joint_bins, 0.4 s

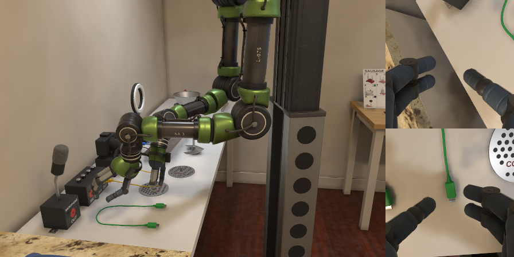R joints -40 -4 90 22 -54 131, 388 57 95, 11 -7 -99, -20 -98 5, 31, tips 0 -24 146, 12 23 146, -12 24 147. L joints -1 -5 98 10 -88 25, 534 213 153, 66 12 -74, -64 -43 -64, 31, tips 0 24 145, 12 -24 147, -12 -23 146. Torso joints 816. Base. Camera 284 1101 653, -3 -95 -32, -100 4 -3

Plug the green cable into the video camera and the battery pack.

147 151 74 172 117 92 63 128 128 128 128 128 128 128 128 128 128 128 128 128 128 128 62 128 128 128 128 128 128 128 128 128 128 128 128 128
